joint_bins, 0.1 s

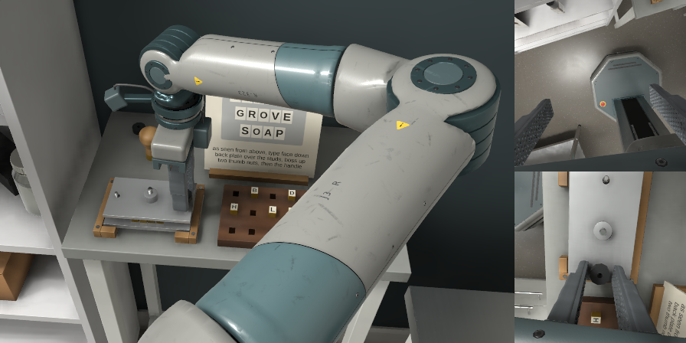R joints 100 34 -105 110 -86 78 162, 560 -141 953, 0 0 -100, 100 6 0, 32. L joints -31 140 75 132 139 -81 82, 331 161 1233, 0 0 -100, 0 -100 0, 128. Torso joints 711. Camera 6 -332 1611, 69 9 -72, 19 -98 6

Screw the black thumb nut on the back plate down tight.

127 128 129 128 128 129 89 65 128 128 128 128 128 128 128 255 128
